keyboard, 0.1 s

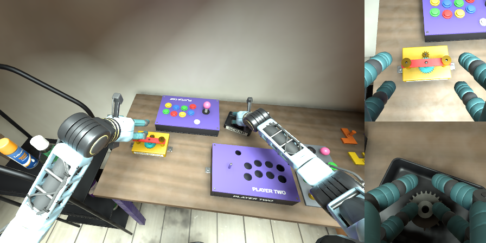R 283 636 545, 6 74 67, 100 0 -9, 13, tips 19 -15 131, 19 15 131, -19 15 131, -19 -15 131. L -158 433 340, 13 73 67, 98 0 -19, 69, tips 18 43 131, 19 -43 131, -19 -43 131, -19 43 131. Base. Head -7 50. Camera 681, 0 77 64, 100 0 0

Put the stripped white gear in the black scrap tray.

R> z13 thumb 0 -4 0 index 0 5 0 middle 0 6 0 ring 0 -5 0
